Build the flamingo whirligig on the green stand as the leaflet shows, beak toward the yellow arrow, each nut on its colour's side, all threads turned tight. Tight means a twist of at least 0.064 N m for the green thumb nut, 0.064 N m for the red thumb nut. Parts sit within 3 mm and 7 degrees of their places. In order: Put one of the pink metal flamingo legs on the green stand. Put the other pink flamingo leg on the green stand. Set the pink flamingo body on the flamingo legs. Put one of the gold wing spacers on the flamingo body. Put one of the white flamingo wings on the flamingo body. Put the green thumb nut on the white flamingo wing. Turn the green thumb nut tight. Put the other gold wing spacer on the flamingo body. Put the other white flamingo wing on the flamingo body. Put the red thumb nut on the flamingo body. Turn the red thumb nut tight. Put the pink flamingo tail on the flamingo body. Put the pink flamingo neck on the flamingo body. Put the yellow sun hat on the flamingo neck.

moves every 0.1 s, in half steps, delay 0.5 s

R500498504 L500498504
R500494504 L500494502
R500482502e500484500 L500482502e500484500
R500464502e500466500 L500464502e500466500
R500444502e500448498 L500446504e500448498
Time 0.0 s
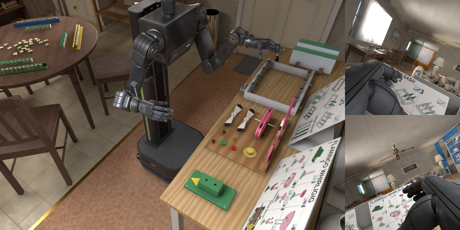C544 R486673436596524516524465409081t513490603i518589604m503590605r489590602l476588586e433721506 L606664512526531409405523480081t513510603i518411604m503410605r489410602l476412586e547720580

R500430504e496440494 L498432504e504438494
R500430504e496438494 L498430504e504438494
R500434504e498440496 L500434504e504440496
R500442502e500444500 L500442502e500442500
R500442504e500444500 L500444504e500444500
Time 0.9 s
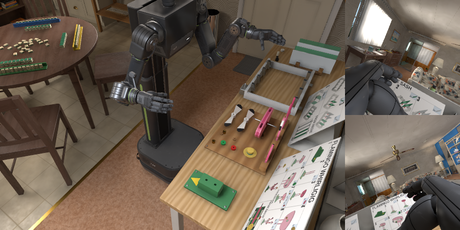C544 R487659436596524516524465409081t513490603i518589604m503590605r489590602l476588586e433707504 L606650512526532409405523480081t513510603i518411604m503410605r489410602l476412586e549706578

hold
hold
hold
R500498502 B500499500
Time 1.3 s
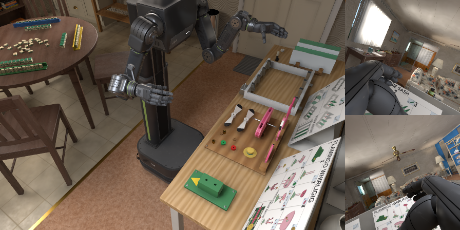C544 R486651436596524516524465409081t513490603i518589604m503590605r489590602l476588586e433698505 L606642512526532409405523480081t513510603i518411604m503410605r489410602l476412586e548698579

L498496504 B501494499
B503486497
B504477494
B505469493
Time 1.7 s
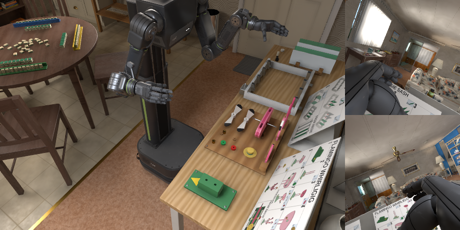C544 R486650436596524516524465409081t513490603i518589604m503590605r489590602l476588586e433698506 L606641512526532409405523480081t513510603i518411604m503410605r489410602l476412586e547697580

B506462491
B508455490
B509450488
B510444487
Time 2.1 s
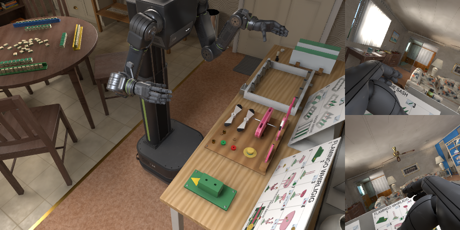C544 R486649435596524516524465409081t513490603i518589604m503590605r489590602l476588586e432698503 L606641511526531409405523481081t513510603i518411604m503410605r489410602l476412586e546697577

B510440486
B510436486
B511434485
B511433484
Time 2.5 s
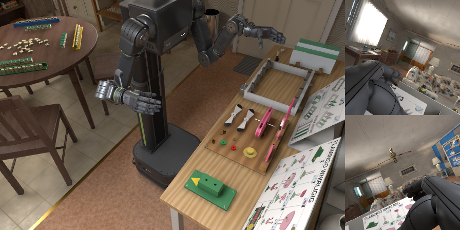C544 R473650418596524513521465409081t513490603i518589604m503590605r489590602l476588586e421698487 L595641491523531408404523483081t513510603i518411604m503410605r489410602l476412586e537697557

B511433484
B511433485
B511435485
B510438486
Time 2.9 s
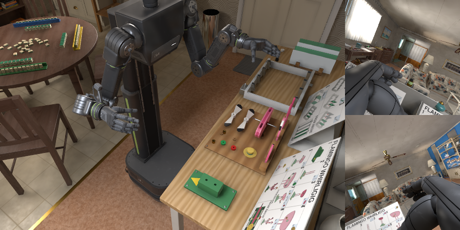C544 R455650395597524509517465408081t513490603i518589604m503590605r489590602l476588586e405698466 L580641463520532407403523487081t513510603i518411604m503410605r489410602l476412586e524697531

B510442487
B509446488
B508452488
B507459490
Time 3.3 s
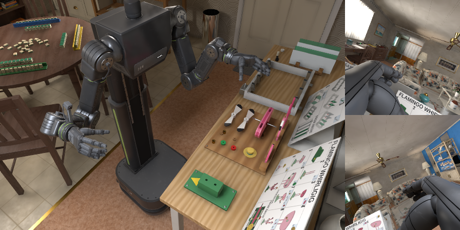C544 R434650372597524505513465407081t513490603i518589604m503590605r489590602l476588586e387698445 L562641434516532406403523492081t513510603i518411604m503410605r489410602l476412586e509697504

B506466492
B505473494
B504481496
B502489498
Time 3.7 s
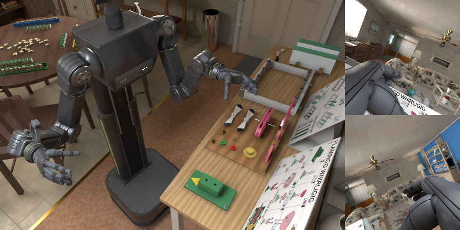C544 R415650352597524501510465407081t513490603i518589604m503590605r489590602l476588586e372698428 L546641410512532406403523495081t513510603i518411604m503410605r489410602l476412586e497697483

hold
hold
hold
hold
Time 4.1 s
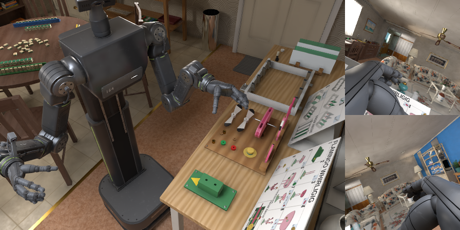C544 R405650342597524499508465407081t513490603i518589604m503590605r489590602l476588586e364698420 L536641396510532406403523497081t513510603i518411604m503410605r489410602l476412586e490697472

hold
hold
Lr500501500
Li501500500r500515501l500505502
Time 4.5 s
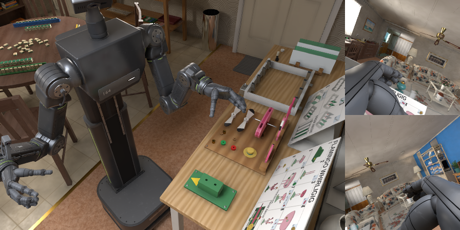C544 R403650341597524499508465407081t513490603i518589604m503590605r489590602l476588586e364698419 L535641395510532406403523498081t513510603i518411604m503410605r489410602l476412586e489697472

Li502500500m501500500r500540492l502528506
Lm502500500r502553468l506550491
Lr502539454l506548467
Ll502526462
